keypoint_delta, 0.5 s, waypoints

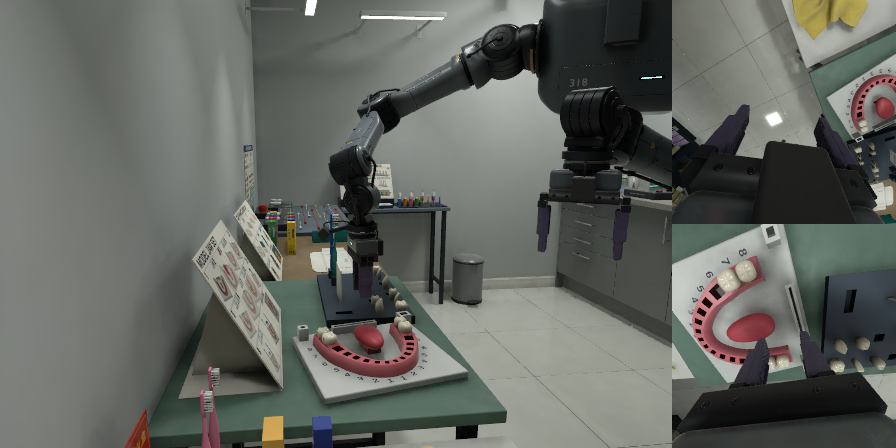R 58 333 990, 1 100 0, -19 0 98, 44. L 385 168 695, 0 100 0, -86 0 51, 94. Base. Camera 467, 0 18 98, 100 1 0

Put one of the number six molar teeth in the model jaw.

R545516553533499518467499483
